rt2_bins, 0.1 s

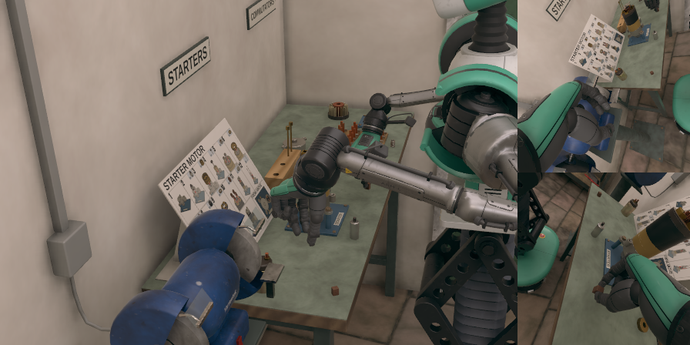R 298 -380 68, 0 0 -100, 30 95 0, 0, tips 15 36 125, 16 58 126, 6 44 71, -10 40 63, -21 39 57. L 273 370 343, 0 -1 -100, -64 77 -1, 24, tips 15 -27 124, 23 -67 125, 6 -66 125, -10 -41 66, -21 -39 60. Base. Camera 2 1356 956, 30 -85 -44, -95 -31 -5

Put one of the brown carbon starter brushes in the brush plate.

0 132 133 144 128 128 131 255 128 128 128 128 128 128 128 128 128 128 128 128 128 128 127 128 128 128 128 128 128 190 128 128 128 128 128 128 128 128 128 128 128 128 128 128 128 128 128 128
